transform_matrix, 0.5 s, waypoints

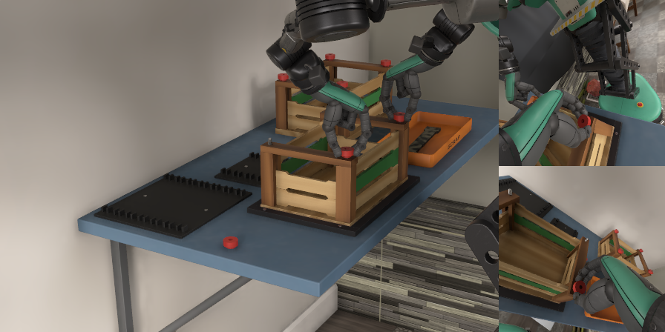R 352 -128 157, -1 1 -100, 98 -19 -1, 18, tips 15 30 124, 24 63 125, 6 64 125, -10 43 56, -22 42 51. L 354 122 157, 1 -1 -100, 69 72 0, 18, tips 17 -30 124, 23 -63 125, 6 -64 125, -10 -42 56, -22 -42 51. Base. Camera -284 1435 667, 51 -79 -35, -84 -54 -3
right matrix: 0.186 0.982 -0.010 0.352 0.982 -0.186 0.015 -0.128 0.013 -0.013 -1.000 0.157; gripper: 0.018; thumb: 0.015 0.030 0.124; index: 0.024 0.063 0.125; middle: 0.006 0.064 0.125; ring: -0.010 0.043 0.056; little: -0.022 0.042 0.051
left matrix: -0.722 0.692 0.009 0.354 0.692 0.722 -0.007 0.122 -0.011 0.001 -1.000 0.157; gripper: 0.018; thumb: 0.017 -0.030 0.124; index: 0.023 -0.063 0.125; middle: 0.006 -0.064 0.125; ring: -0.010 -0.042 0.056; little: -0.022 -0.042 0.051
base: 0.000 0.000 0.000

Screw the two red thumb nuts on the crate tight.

right matrix: 0.855 0.519 -0.005 0.353 0.518 -0.855 -0.005 -0.128 -0.006 0.002 -1.000 0.158; gripper: 0.004; thumb: 0.017 0.052 0.116; index: 0.023 0.054 0.122; middle: 0.006 0.054 0.121; little: -0.021 0.041 0.051
left matrix: 0.021 1.000 0.003 0.355 1.000 -0.021 -0.012 0.121 -0.012 0.003 -1.000 0.158; gripper: 0.004; thumb: 0.015 -0.051 0.117; index: 0.022 -0.054 0.122; middle: 0.006 -0.055 0.121; ring: -0.010 -0.043 0.055; little: -0.021 -0.042 0.051
base: 0.000 0.001 0.000
